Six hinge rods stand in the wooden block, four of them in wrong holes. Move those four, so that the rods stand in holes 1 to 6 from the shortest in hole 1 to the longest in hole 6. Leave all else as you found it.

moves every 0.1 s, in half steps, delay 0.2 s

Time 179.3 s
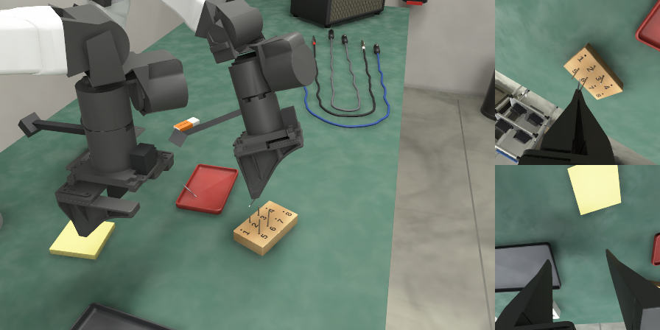C535 R449604363498600498535502594075 L503611383533588466516530594001

L487512492507530465500
L489512494507530465500
L489512494507528465500
L488514496507528467500
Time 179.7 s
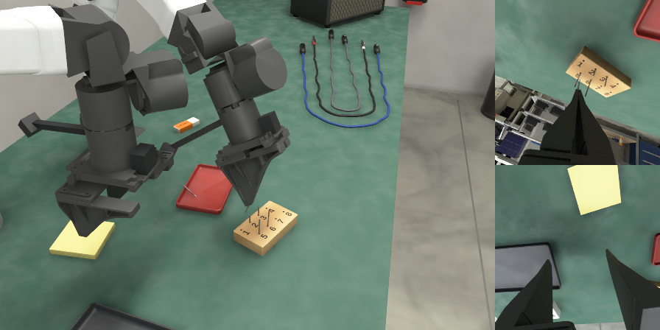C535 R449604363498600498535502594075 L501613381544582464537520591001

L490514497507528467500
L492514499507526467500
L494508499506518477500
hold
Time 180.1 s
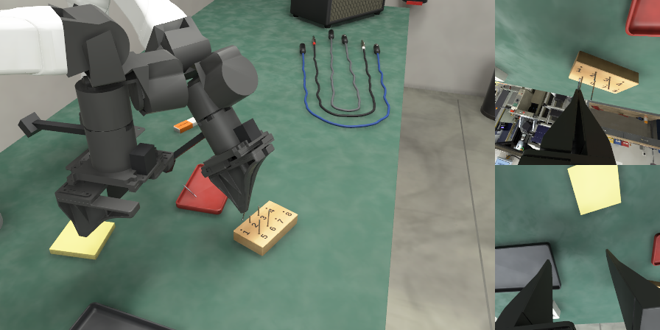C535 R449604363498600498535502594075 L499616380553574459555507583001

L500498498501504494500
L500498500
hold
hold
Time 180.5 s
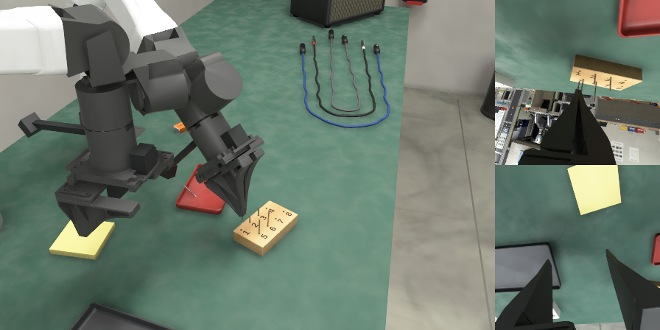C535 R449604363498600498535502594075 L499617380556571457560501580001

L499500496496500497500
L499504494495500493500
L499508496493500491500
L496510499495500491500
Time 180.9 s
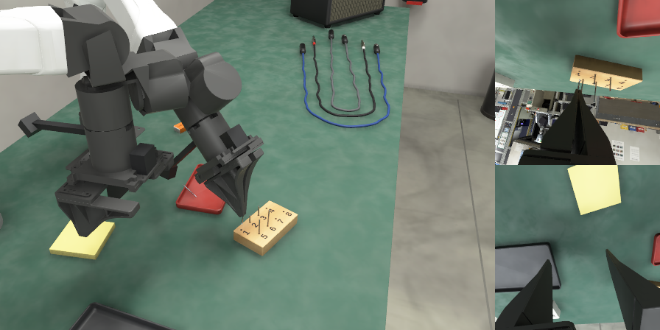C535 R449604363498600498535502594075 L499617380556570456560501580001

L498506502497500493500
L498502502
hold
hold
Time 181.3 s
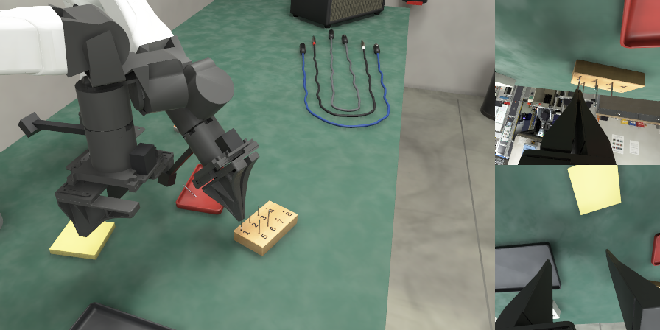C535 R449604363498600498535502594075 L498619380559567455560501580001

L500500500499502496500
L500502500
L498508502
L495510503498500498500
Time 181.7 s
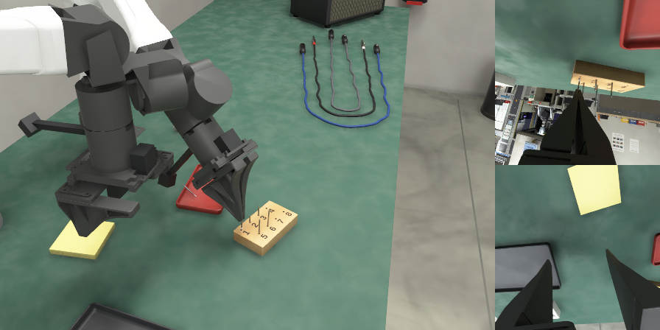C535 R449604363498600498535502594075 L498619380560566454561501580001

hold
hold
hold
L497512504
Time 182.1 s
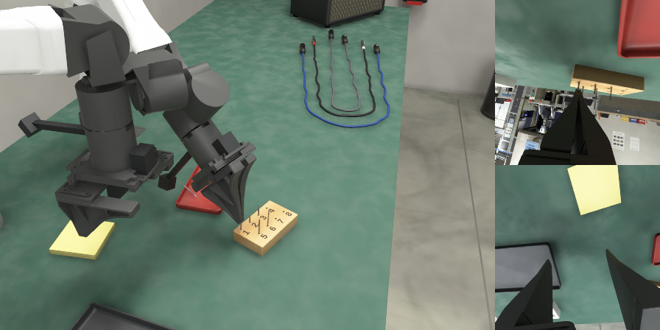C535 R449604363498600498535502594075 L498620380560565454561501580001

L495520503498500498500
L494522501
L497520504498500498500
hold
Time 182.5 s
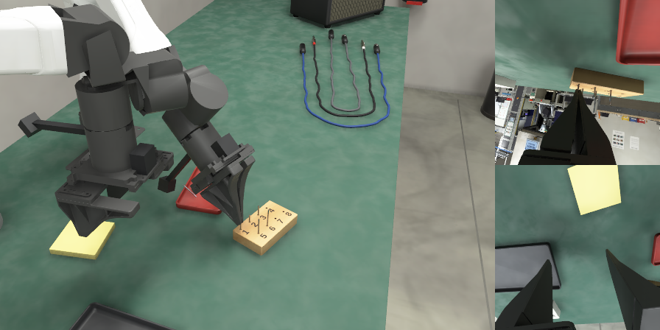C535 R449604363498600498535502594075 L497623381561564453561501580001

hold
hold
L495512503502500500512
hold
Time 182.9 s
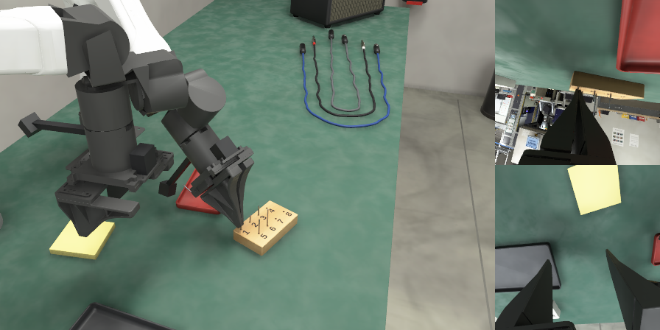C535 R449604363498600498535502594075 L498623381562562452561501580001

hold
L497508504
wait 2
L498492500
L500474500500500500500
L502456498
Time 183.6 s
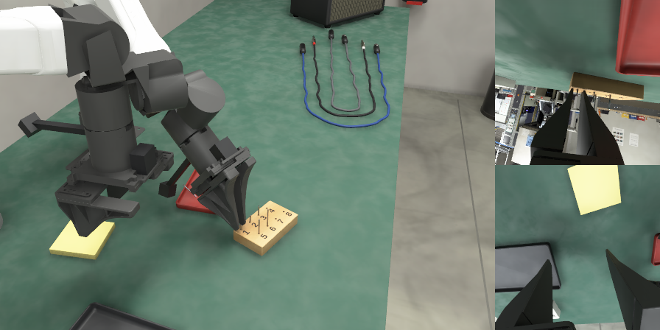C535 R449604363498600498535502594075 L498623381562562452561501580013

L500442498500500500500
L497446508507502509500
L484460522515502521500
L475478533524504530500
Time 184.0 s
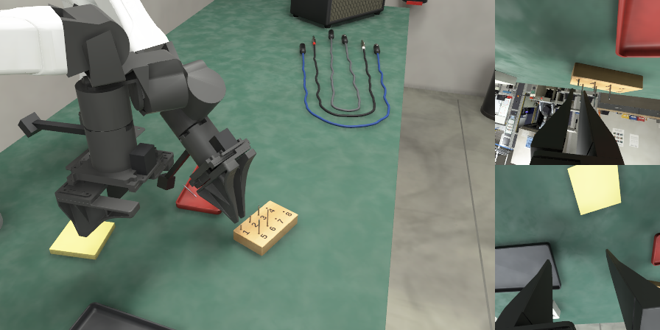C535 R449604363498600498535502594075 L498617381561563453560501580013

L472490540529504533500
L470492540529504535500
L470494540527504535500
L468496540527504535500
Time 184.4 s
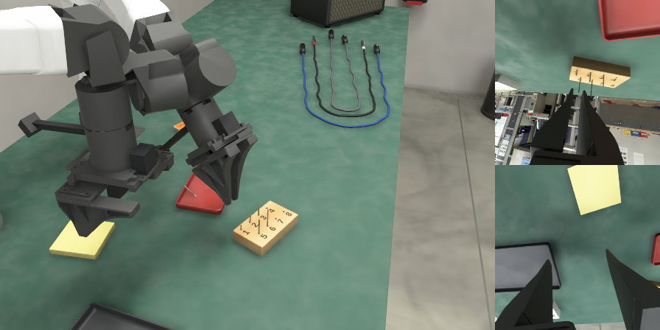C535 R449604363498600498535502594075 L494613387548579462562500578013

L467498542527504533500
L467500542527504533500
L467502542527504533500
L466506539527504535500
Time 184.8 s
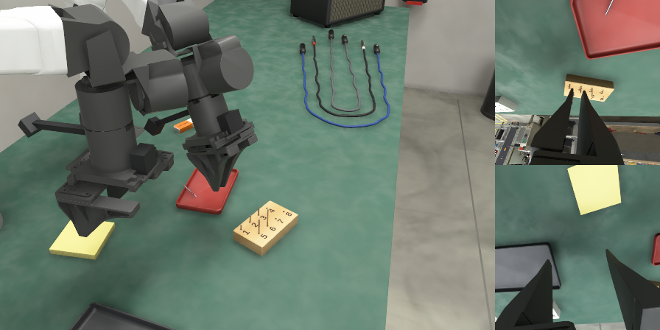C535 R449604363498600498535502594075 L488613394530592475564500577013

L466510539527504535500
L466516539527504533500
L468522538527504533500
L471530534527504533500
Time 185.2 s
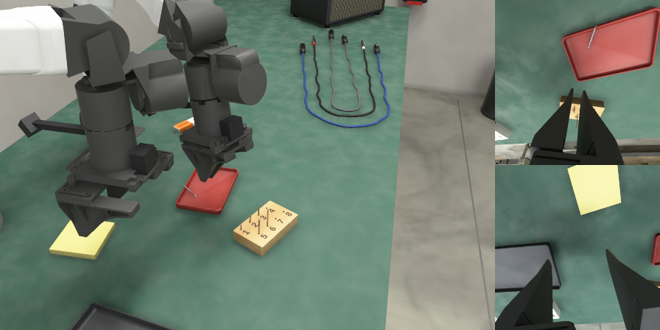C535 R449604363498600498535502594075 L482614401510599490566500575013

L477536529527502533500
L483540520524502530500
L490538511520502525500
L497526506514502516500
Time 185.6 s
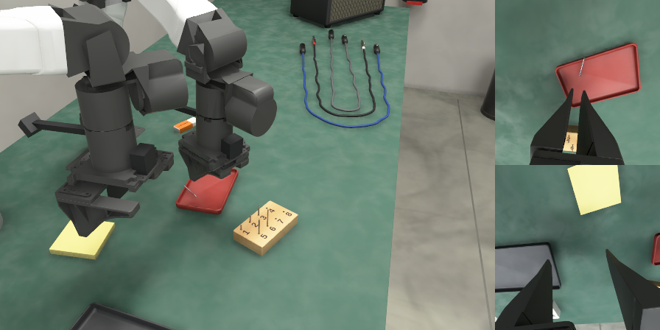C535 R449604363498600498535502594075 L477620406491599507567501574013

L499514504507500509500
hold
hold
L497516506502498500500
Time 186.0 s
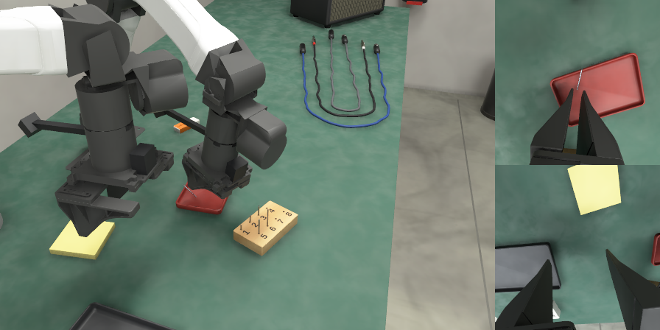C535 R449604363498600498535502594075 L476624407482597514567501574013

L493528509504498501500
L491536509506498501500
L493530507
L497524504
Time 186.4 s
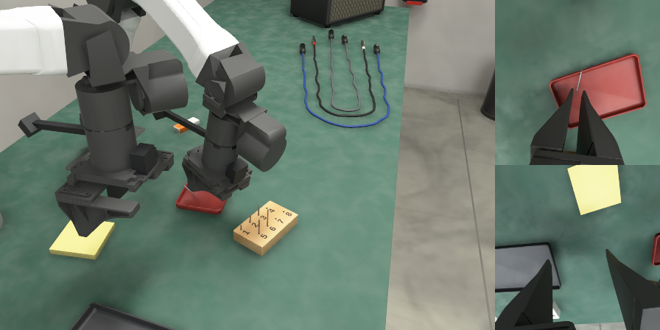C535 R449604363498600498535502594075 L475626408482597515567501574013

L498518502
hold
hold
L498512502502500500487
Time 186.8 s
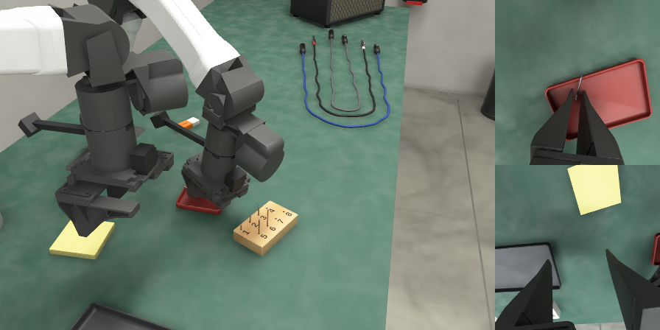C535 R449604363498600498535502594075 L475629408482597516567500575013

hold
hold
hold
hold
hold
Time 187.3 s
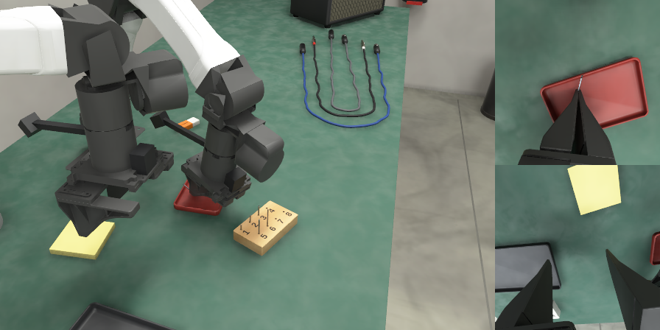C535 R449604363498600498535502594075 L475629409482597516567500575001

L502496500500500498500
L502480498
L503462496
L507448495499498496500
L513456496499490496500
L516472498499484496500
L520484501501478496500
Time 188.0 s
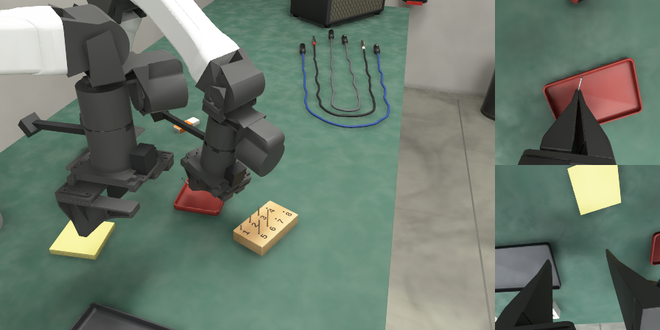C535 R449604363498600498535502594075 L475624408482597517566499575001

L524490504501474496500
L530490503501466494500
L536490502501458494500
L540490500501454492500
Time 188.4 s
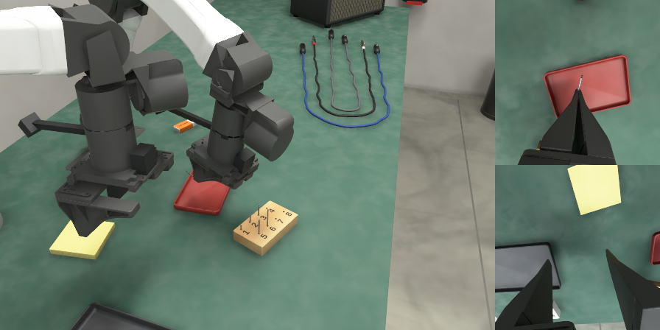C535 R449604363498600498535502594075 L479621409483597514555498583001

L543492498501452492500
L541492496501452492500
L541492494501452492500
L542494492501452492500
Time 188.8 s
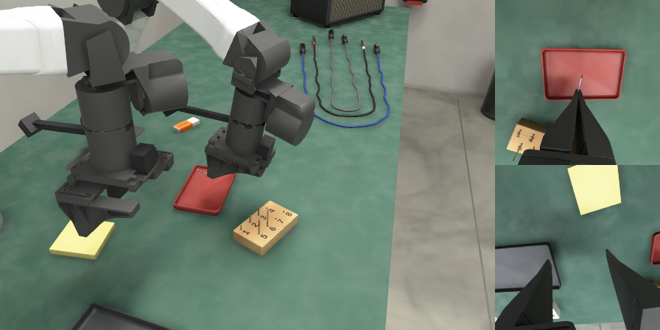C535 R449604363498600498535502594075 L485619409484598511531495595001

L544494493501452492500
L544496493501452492500
L544496493501452492500
L542498490501450492500
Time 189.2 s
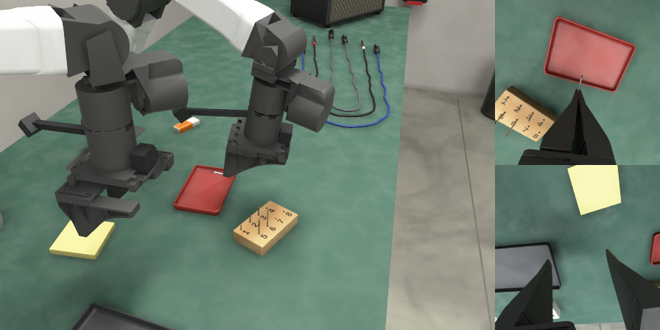C535 R449604363498600498535502594075 L493618408487599507503493600001

L542498488501450492500
L543500486501450492500
L543500486499452492500
L541502486499452492500
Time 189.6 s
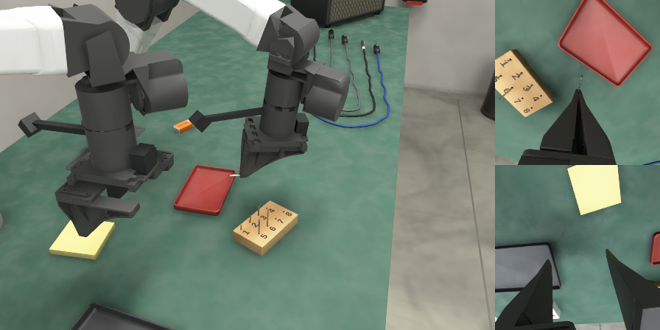C535 R449604363498600498535502594075 L500617406491599505473493596001

L541504486501452492500
L541506486501452492500
L541508486502452490500
L541510486502452490500
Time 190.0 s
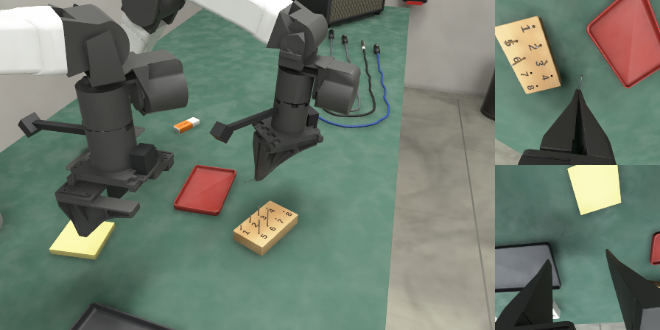C535 R449604363498600498535502594075 L507618403494600503447494585001

L539512482502452490500
L533516481501452492500
L527520482503452492500
L523518481501458492500
